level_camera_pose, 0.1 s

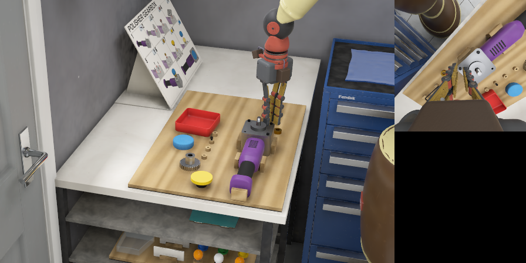R 229 847 1657, 0 100 0, -83 0 -56, 14. Base. Camera 943, 1 48 88, 100 -2 0
R557712664500600500417500444014 B500500500

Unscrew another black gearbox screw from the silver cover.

R558712665500600500401500486014
